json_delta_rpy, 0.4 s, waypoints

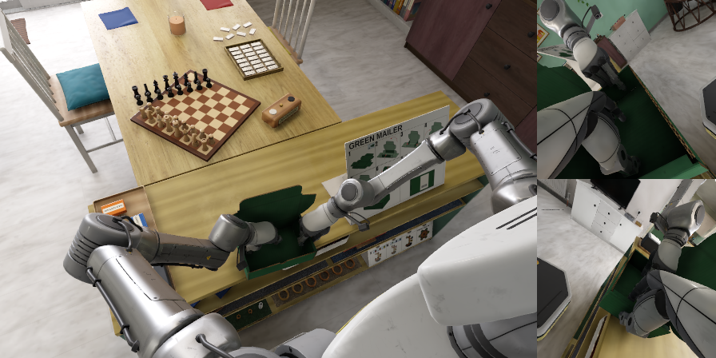R 433 -133 785, 0 0 -100, 12 99 0, 0, tips 18 48 130, 17 78 136, 7 49 68, -11 47 60. L 479 10 768, 10 -1 -99, 2 100 0, 45, tips 12 -11 134, 15 -97 135, 7 -47 79, -11 -44 71. Base. Camera 90 241 1779, 50 -29 -82, -43 -90 6

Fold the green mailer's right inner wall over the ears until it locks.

{"right": {"position": {"x": -1.0, "y": -3.5, "z": 0.3}, "rotation": {"roll": 4.4, "pitch": -0.3, "yaw": 0.0}, "thumb": {"thumb_x": 0.0, "thumb_y": 14.9, "thumb_z": -7.9}, "index": {"index_x": 4.4, "index_y": -34.2, "index_z": -12.1}, "middle": {"middle_x": 0.0, "middle_y": -0.5, "middle_z": 0.0}, "ring": {"ring_x": 0.0, "ring_y": 0.1, "ring_z": 0.0}}, "left": {"position": {"x": -0.3, "y": 2.2, "z": -12.9}, "rotation": {"roll": -1.6, "pitch": 0.8, "yaw": -0.2}, "grip": 0.46, "thumb": {"thumb_x": -1.2, "thumb_y": 4.3, "thumb_z": 0.8}, "index": {"index_x": 0.2, "index_y": 1.4, "index_z": 0.2}, "middle": {"middle_x": 0.0, "middle_y": 0.0, "middle_z": 0.1}, "ring": {"ring_x": 0.0, "ring_y": 0.0, "ring_z": -0.8}}, "base": {"forward": 0.3, "left": -0.7, "turn_left": 0.0}}
